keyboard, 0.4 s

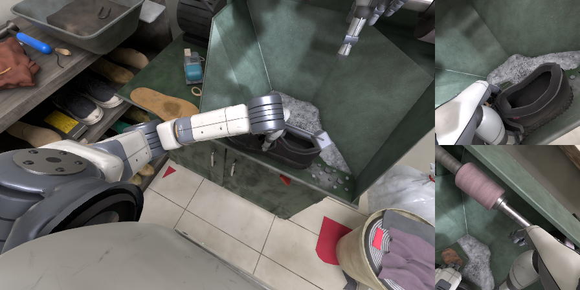R 222 191 326, 0 100 -1, 47 0 88, 96, tips 15 -12 123, 21 106 124, 4 106 125, -13 107 122, -28 104 102. L 147 460 291, 0 100 -2, -50 -1 -87, 59, tips 16 -9 125, 21 -82 125, 4 -85 125, -13 -86 122, -27 -81 109. Camera 511, 0 87 50, 100 0 0

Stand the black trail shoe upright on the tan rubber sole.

L> a3 r42 w2 x19 thumb 0 0 -1 index 0 4 -1 middle 1 4 -1 ring 1 3 -1 little 0 4 1
